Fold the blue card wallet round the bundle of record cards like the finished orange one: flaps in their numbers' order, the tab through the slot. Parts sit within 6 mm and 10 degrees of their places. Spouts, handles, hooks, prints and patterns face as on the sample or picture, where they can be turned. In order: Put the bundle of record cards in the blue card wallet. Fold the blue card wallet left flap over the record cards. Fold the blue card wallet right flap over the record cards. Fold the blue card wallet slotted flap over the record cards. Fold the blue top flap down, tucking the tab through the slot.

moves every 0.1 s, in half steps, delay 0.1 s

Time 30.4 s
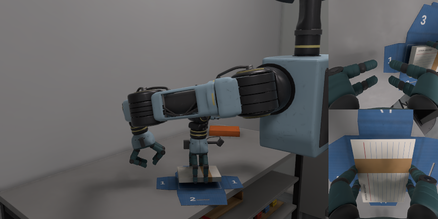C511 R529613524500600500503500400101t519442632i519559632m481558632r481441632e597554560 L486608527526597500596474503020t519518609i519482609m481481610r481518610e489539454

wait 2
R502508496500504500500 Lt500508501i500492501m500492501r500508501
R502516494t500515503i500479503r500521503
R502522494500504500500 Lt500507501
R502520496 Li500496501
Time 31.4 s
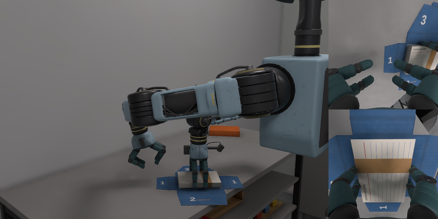C511 R530619524501600500501500400101t519442632i519559632m481559632r481441632e597556559 L486608527526597500596474503036t519526610i519474611m481474611r481526611e489539454

hold
Rt500511502i500484503m500484503r500516503
Rt500504501i500495501m500495501r500505501 L503498499
Rt500499500i500501500m500501500r500499500
Rt500497500i500503500m500503500r500497500
Rt500495500i500504500m500504500r500496500
hold
Rr500498500
Rt500499500i500502500m500502500r500498500
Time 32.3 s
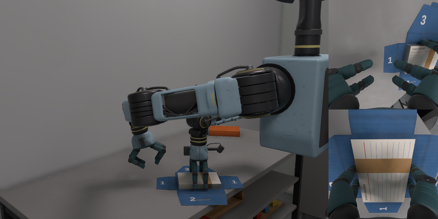C511 R529619524500600500501500400112t519436631i519564631m481564631r481436631e597556559 L486608527526597500596474503036t519526610i519474611m481474611r481526611e489539454

R503500499t500499500r500498500
Rt500499500
R503498499t500499500i500501500m500501500
R501486498
R500472500
R500462500e497482507
R503462499e497482507
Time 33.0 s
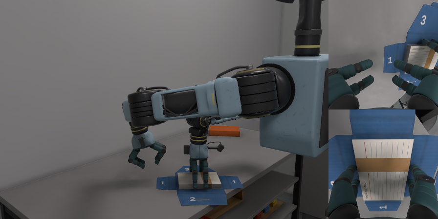C511 R529617523500600500501500400112t519434631i519566631m481566631r481434631e597555559 L486608528526597500596474503036t519526610i519474611m481474611r481526611e489539454

R503474499e498484506
hold
hold
hold
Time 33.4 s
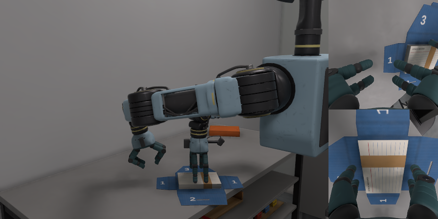C511 R530612524500600500501500400112t519434631i519566631m481566631r481434631e597553560 L486608527526597500596474503036t519526610i519474611m481474611r481526611e489539454

R513496501503488503500t500506500i500494500m500494500r500506500
R522496505506474507500t500512500i500488500m500488500r500512500
R533494510509462510500
R536496511510456511500t500510499i500489499m500489499r500510499
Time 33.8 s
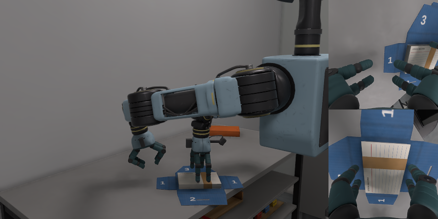C511 R532612524498600502510502401100t519443632i519559632m481559632r481442632e598552561 L486608527526597500596474503036t519526610i519474611m481474611r481526611e489539454

R539494510511454509500t500510499i500489499m500489499r500510499
R539496510511454509500t500511497i500489498m500489498r500511498
R538496512511454509500t500512489i500488490m500488490r500512491
R540496513509452508500t500517483i500485485m500485485r500514486
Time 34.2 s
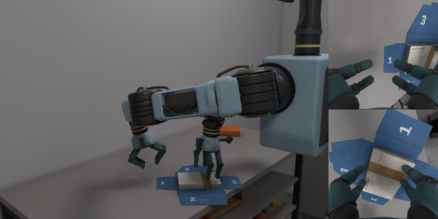C511 R538611526490599507537510408074t519456630i519546630m481546630r481454630e605550566 L486608528526597500596474503036t519526610i519474611m481474611r481526611e489539454

R541494511509452510500t500515484i500484483m500484483r500516483
R538494512510452511500t500511489i500487487m500487487r500513486
R539494510510454511500t500501499i500497498m500497498r500503498
R539496510511454509500t500509496i500486495m500486495r500514495
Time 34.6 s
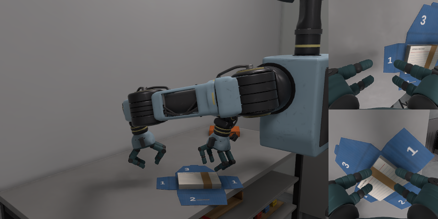C511 R544610529480598509562519424040t519473612i519529613m481528613r481471614e614548570 L486608528526597500596474503036t519526610i519474611m481474611r481526611e489539454

R539496510511452509500t500502499i500497499m500497499r500503499 L505504498501500498500
R538496512511452509500t500509494i500485492m500486492r500515491 L510510498500500496500
R538494512510452511500t500497500i500504498m500504498r500497498 L516518498501502492500
R538494512510454511500 L522524499500502489500
